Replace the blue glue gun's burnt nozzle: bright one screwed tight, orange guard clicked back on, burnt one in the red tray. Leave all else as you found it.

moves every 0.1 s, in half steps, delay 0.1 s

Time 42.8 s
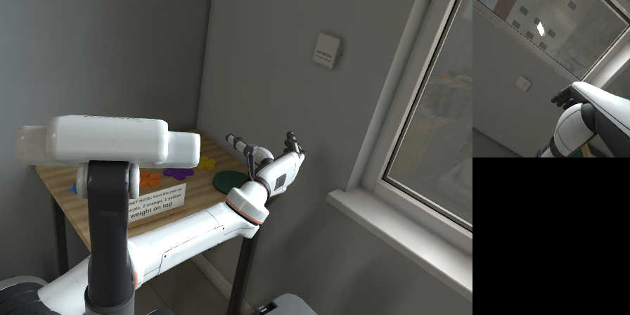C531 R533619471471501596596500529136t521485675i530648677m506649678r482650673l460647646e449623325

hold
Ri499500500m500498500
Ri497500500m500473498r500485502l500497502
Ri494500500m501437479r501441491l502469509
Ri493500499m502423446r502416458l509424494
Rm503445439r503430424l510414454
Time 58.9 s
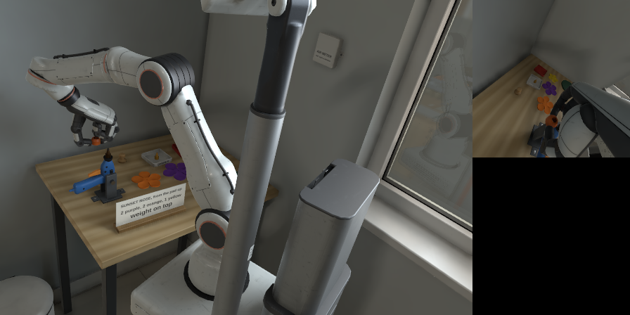C531 R410675528500600500581500559012t524543654i525587656m509564588r486562579l469559572e472582455

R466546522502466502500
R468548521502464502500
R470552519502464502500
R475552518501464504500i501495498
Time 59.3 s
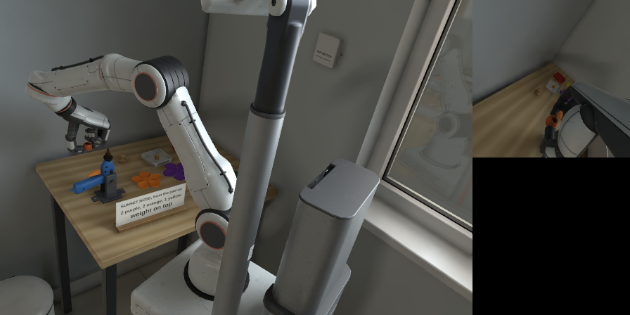C531 R402685534501600500562500578012t524543654i525587656m509564589r486562579l469559572e469585456

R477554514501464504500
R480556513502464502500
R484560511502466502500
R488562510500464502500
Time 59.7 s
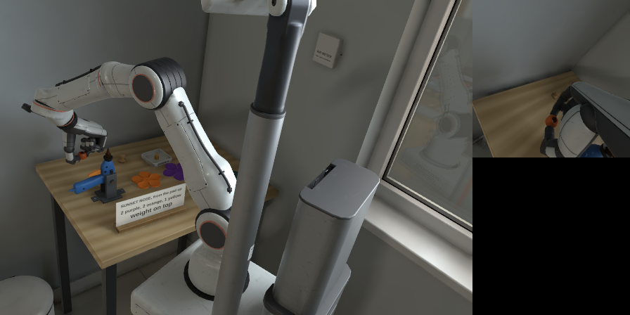C531 R396697537500600500539500592012t524543654i525587656m509564589r486562579l469559572e467586458

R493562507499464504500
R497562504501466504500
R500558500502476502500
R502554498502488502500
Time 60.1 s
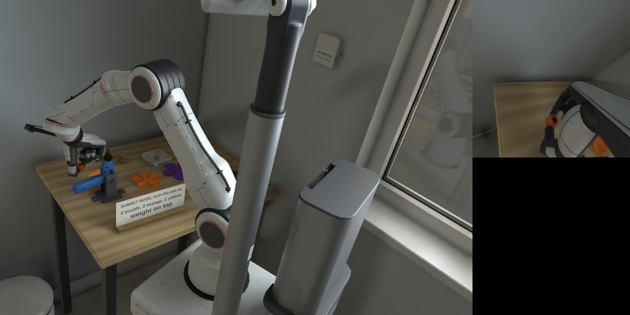C531 R393710539500600500513500599012t524543654i525587656m509564589r486562579l469559572e467588460

R502536498500496502500
R502518498
R502504500
hold
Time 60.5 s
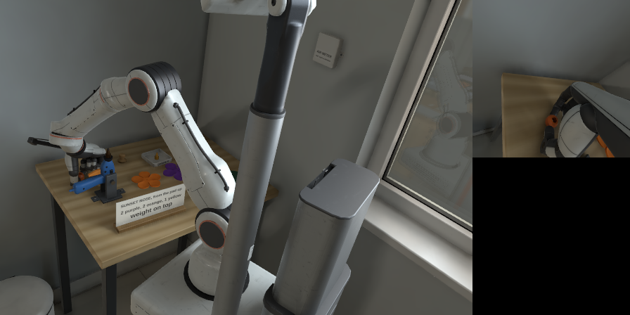C531 R393718539500600500507500600012t524543654i525587656m509564589r486562579l469559572e465590462

hold
R502500498t501505498i500496499
R502496498500500500500t501504499i500497500
Rt501503499m500500501r500499500
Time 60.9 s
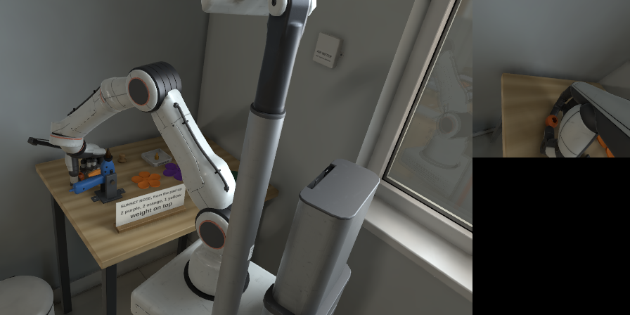C531 R393718539499600500507500600012t524543654i525587656m509564589r486562579l469559572e465590462

Ri500497499m500499502r500499501l501499502
R502498500m500499503r500499502
Rt500502499i501498499m500499503r500499503l501499503
Rm500500503
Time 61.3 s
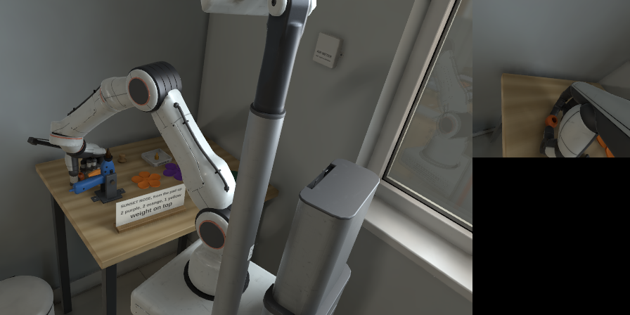C531 R393718539500600500507500600012t525542654i525587657m509563592r486560581l469559574e465590462

Rm500500502r500499502l501499502
Ri500498499m500500502r500499502
Rl501499502
Rm500499502
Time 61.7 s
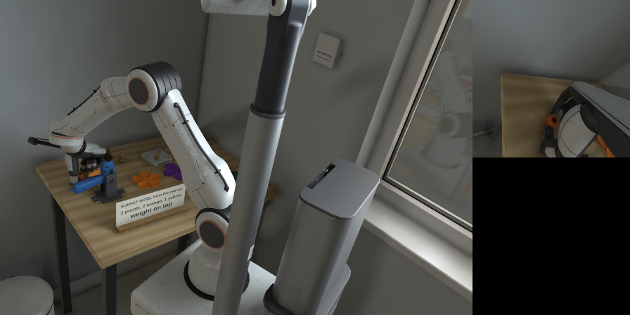C531 R393718539500600500507500600012t525542654i525588657m509563595r486559584l470557576e465590462

hold
hold
Rt500501500i500499500
Rt500500501i500499500m500501499
Rt500499500i500501500
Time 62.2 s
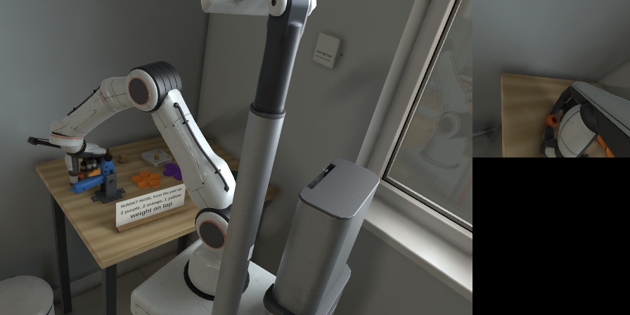C531 R393718539500600500507500600012t525542654i525588657m509562596r486559585l470557577e465590462

R500498500t500498500i500502500
Rt500498499i500503500
Rt500497500i500503500
R502498498t499496500i499507500m500499504r500500503l500499502
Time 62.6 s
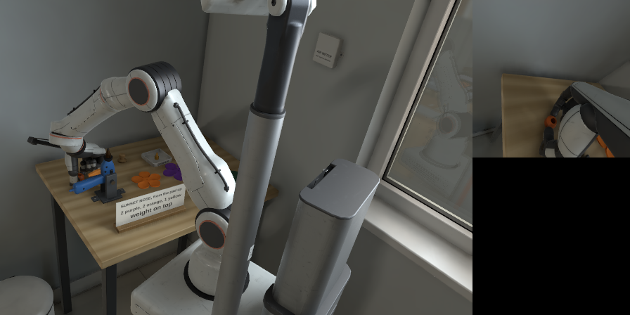C531 R393718539500600500507500600016t525540654i525590657m509563595r486559585l470557577e465590462

Rm500499507
Rm500499508l500499502
Rr500500503l500500502
Rm500500503l501500502
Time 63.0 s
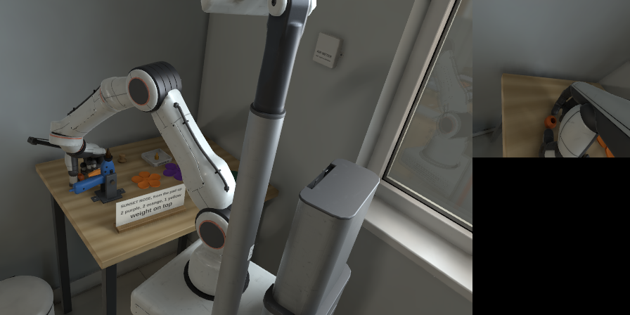C531 R393718539500600500507500600022t524536655i524596657m509562603r486559588l469556579e465590462

Rt500501500m500500502r500500503l501500502
Rr500500503l501500502
R502496500l500500503
Rr500499502
R502494500
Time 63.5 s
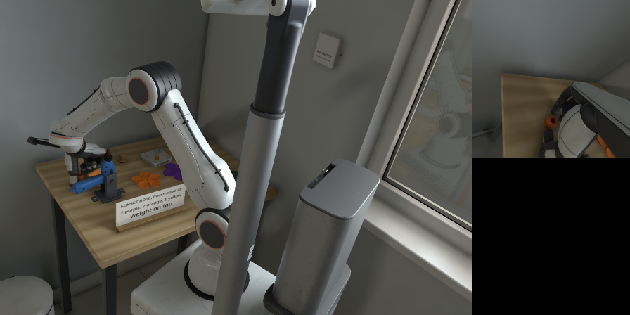C531 R393718539500600500507500600021t524537655i524597657m509561605r486559592l470556582e465590462

R502486500r500499501
R502472498
R502460498500506500500
R502454498500516500500
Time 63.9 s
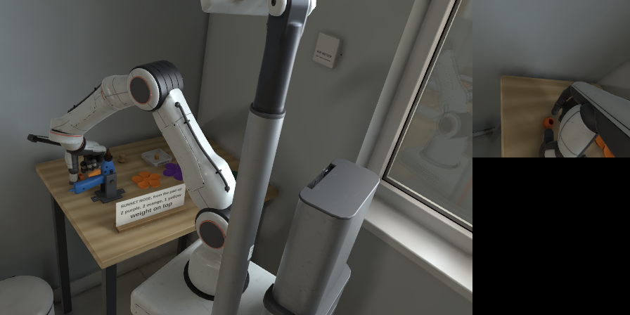C531 R393715539499600500507500600021t524537655i524597657m509561605r486558593l469556584e466589461

R504454499500526500500
R507458495500532500500
R509460493500534500500
R512462492500536498500
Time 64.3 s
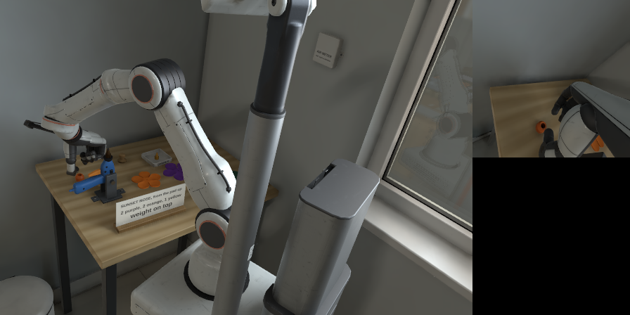C531 R394705539499600500525500597021t524537655i524597657m509561605r486557593l469556584e467587459

R514462492498536498500
R516464491498536500500
R518466489498536500500
R519466487500536498500
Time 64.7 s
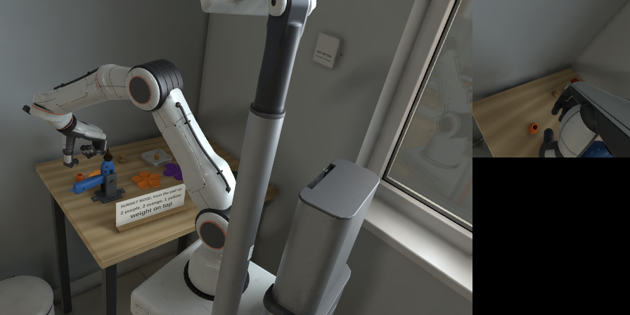C531 R396697537498600500550501587021t524537655i524597657m509561605r486557593l469556584e466588458

R519466487500536498500
R520466487498536498500
R520468487498536498500
R522470488498534500500
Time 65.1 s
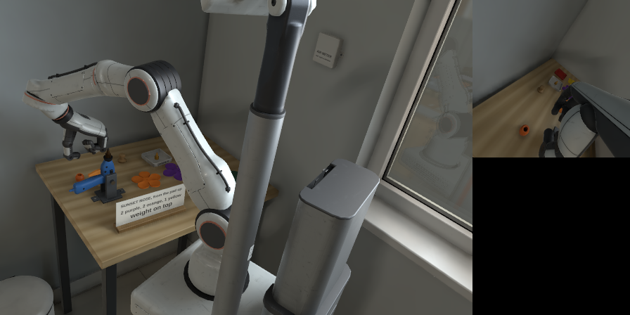C531 R400689534499600501572501570021t524537655i524597657m509561605r486557593l469556584e465589458

R523468486498536500500
R523468486498536498500
R523470486498536498500
R525472486498536500500
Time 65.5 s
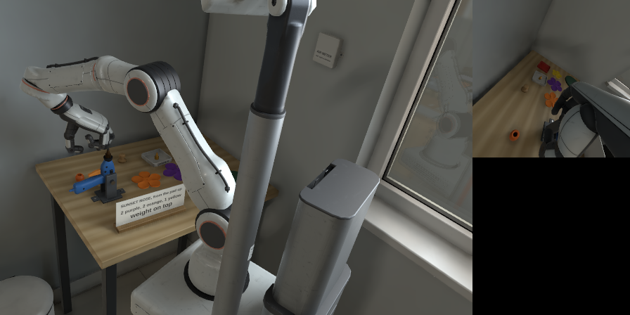C531 R404683531499600500586501551021t524537655i524597657m509562605r486557593l469556584e464590460

R527472484500536500500
R527472484500536498500
R527474482498536498500
R529474483498536500500
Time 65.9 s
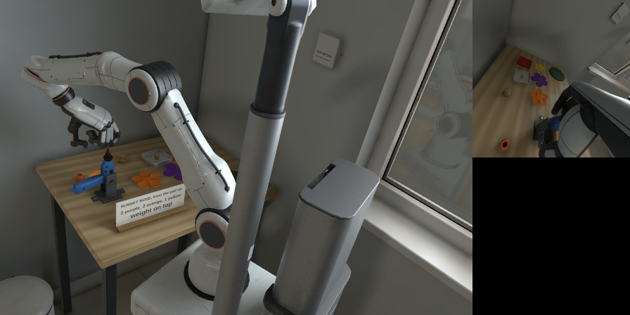C531 R409677528498600501597501526021t524537655i524597657m509562605r486557593l469556584e465590461

R529476483498536500500
R529476483498536498500
R532480481498536498500
R534484481498538500500
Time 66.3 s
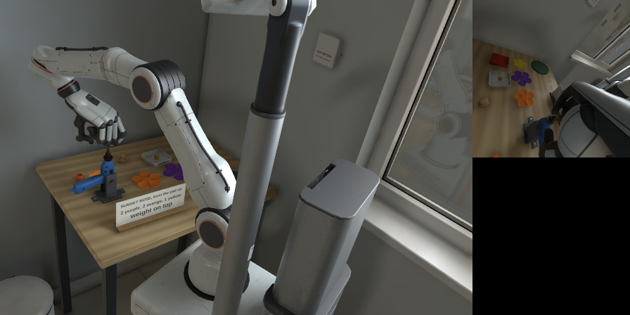C531 R415671524499600501600501495021t524537655i524597657m509562605r486557593l469556584e467589462

R529500483498534500500
R520524487498526498500
R513534494498516498500
R506530499498508500500
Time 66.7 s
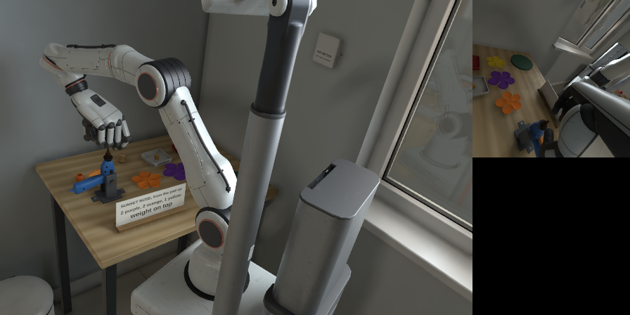C531 R421672520499600500596501471021t524537655i524597657m509562605r486557593l469556584e469588464

R502520498
R502508498
hold
hold
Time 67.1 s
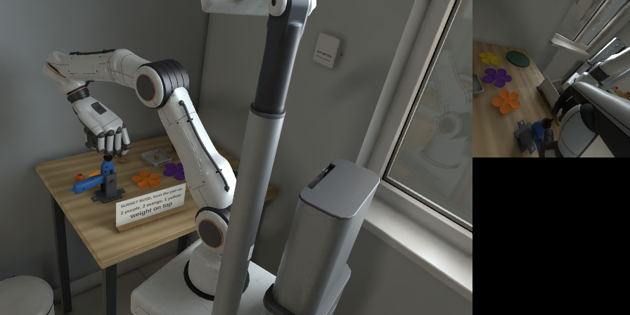C531 R421677520499600500594500467021t524537655i524597657m509562605r486557594l469556584e469589465

hold
R502500502502500500500t501505500i501494500
R501502504t500511500i501488500
Rt500511500
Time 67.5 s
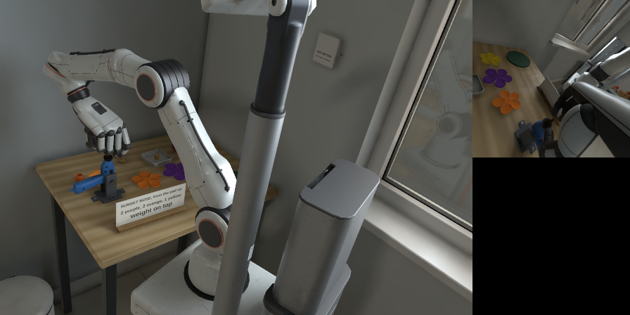C531 R421677520499600500594501467017t524539655i524594657m509561605r486557594l469556584e469589465

R502500500t500500499i500499499m500500499r500500499
R502500498t500495500i500498500m500501500r499500500
R502502498t500498500i500498500
Rt500503500m500500501r500500501
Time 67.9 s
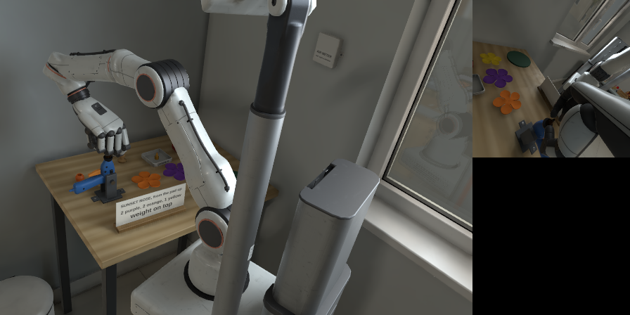C531 R421677521499600500594501467010t524543654i525588656m509562605r486557593l469556584e469589465

R502500500t500507500
R502500500t500503499i500497499m500500499r500500499
R502502498t500501500i500499500m499500500r500499500
R502506498i500498499r500499500
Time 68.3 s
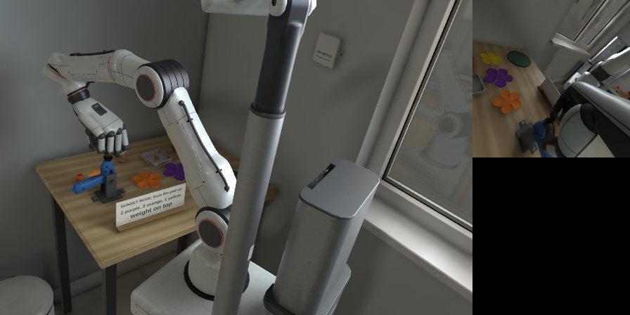C531 R421678521499600500594501467004t524548654i525584657m509562605r486557593l469556584e468589465

R502508500t500501500i500498499m500500497r500500497l501500498
R502508500t501500500i500499500m500500501r500501500l501500500
R502508500t500502500i500501500
Ri500501501r500500502
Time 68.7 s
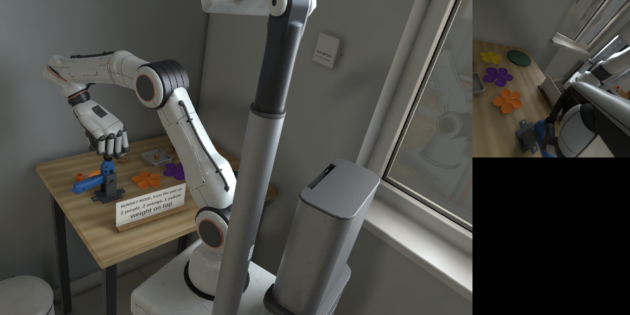C531 R422679521499600500594501467004t524548654i525584656m509562603r486557592l470556583e468589465

Rl500500501
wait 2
R502500498500498500500t500505500
R502498498500496500500
Rt500504498i500496498m500500499r500500499l500500499
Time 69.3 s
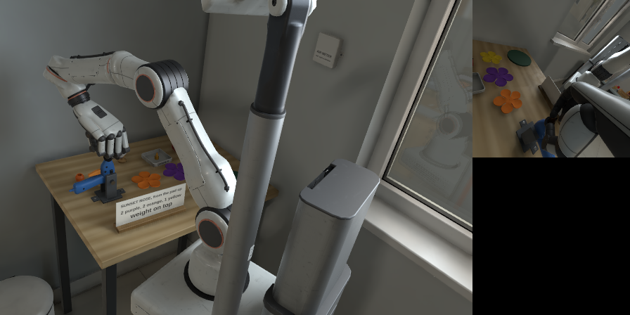C531 R421680521499600501595501468002t524550655i526584656m509561606r486557594l470556585e468589465

R502498498500498500500t502515492i503484492m500500496r500501496l500500497
R502500498500496500500t503525485i505475485m500499495r500500496l501500496
R502498498500494500500t504528484i506474484m500500495r500500496l501501496
R502498498500484500500i505473483m500500495r500500496l501501496
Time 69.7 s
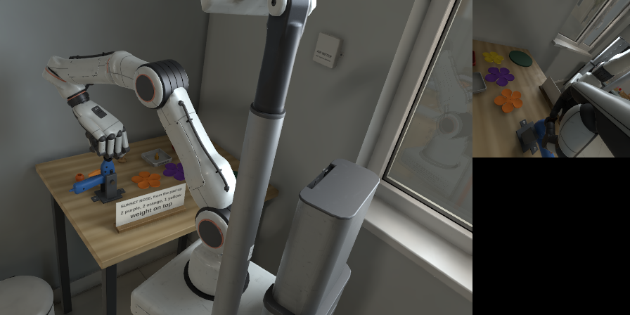C531 R421680520500600500595501470000t525551654i526583656m509561602r486557591l470556582e468589465

R504500499500470500500t504529483m500500495r500500496
R504500499500464500500m500500496r500501496l501501497
R504500499500464498500m500500496r500501496l500501497
R504500499500462498500m500500496r500501496l500501497
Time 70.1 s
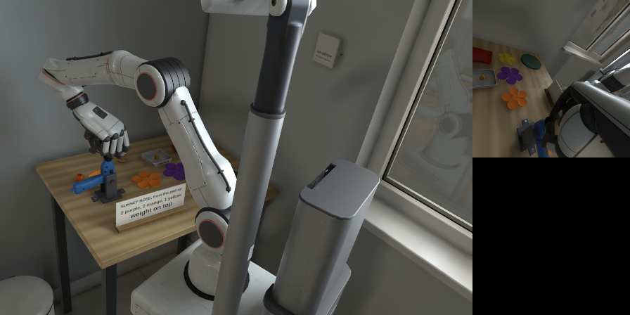C531 R422680520499600500599501488000t526551654i526583656m509561596r486557586l470557578e470587462

R504500499500462500500m500500496r499501496l500501497
R504500499500464500500
R505500497502464500500m500502498r499502498l500501498
R505500497502464500500
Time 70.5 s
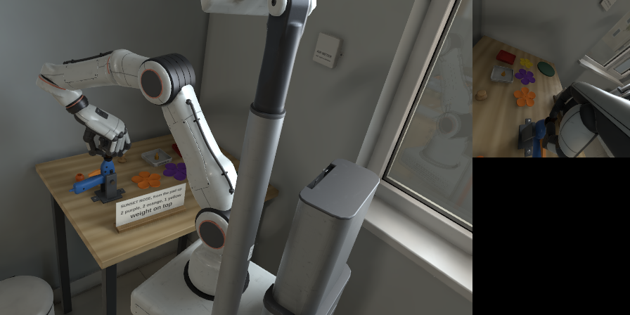C531 R422680520499600500599501517000t524551654i527582656m509561591r486559581l469558574e473582457

R506502499500464498500
R506502499500464498500m500501499r500502499
R506502499500466500500
R504502499500480500500
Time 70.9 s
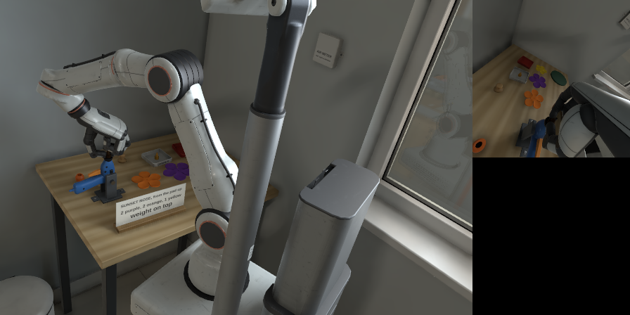C531 R422680520500600500590500544000t524551654i527582656m509563590r486560580l469559573e477578452

hold
hold
R506502501500456500500t504526485i504476485
R506500503500412500500t504524487i504478487
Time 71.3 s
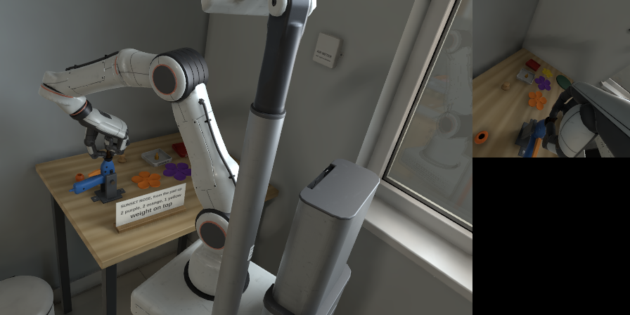C531 R422680520500600500586500552000t524551654i527582656m509564589r486561580l469559573e479577450

R506500503500400500500t505523488i504479488
R506500503500400500500t504522489i503480489
R506500503500404502500t504521489i504481489
R503500505502404502500
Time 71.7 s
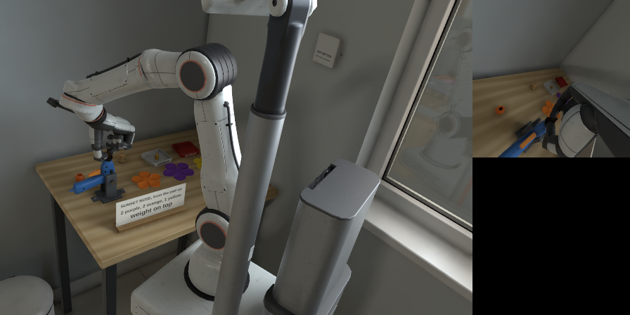C531 R422680521500600500540500592001t524551654i526582656m509564589r486561580l469559573e496569441

R499500504502416502500i494484490
R497500504500434502500t507520490
R499500504500446502500
R504500503500456502500i504482490
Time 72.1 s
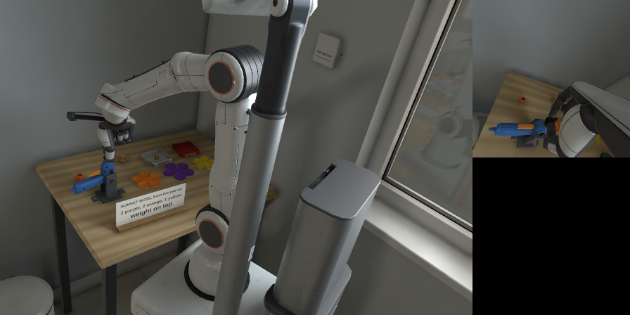C531 R422679521500600500469500595000t523551654i525582656m509564589r486561580l469559573e509566435

R502502502500462502500
R500502502500466502500
R500502502500470502500
R500502500498472502500
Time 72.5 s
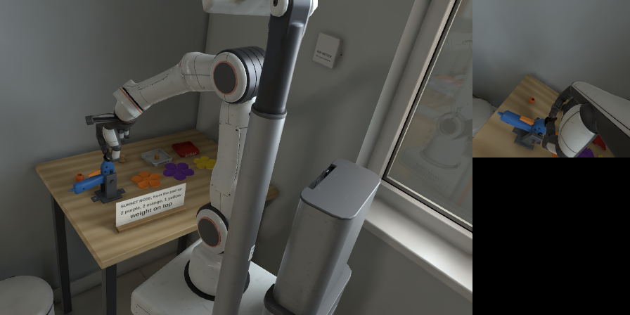C531 R423679522500600501441499581000t524551654i528582656m509564589r486561580l469559573e511566434

R498502500498472502500
R498502500500476502500
R498502500500488500500
hold
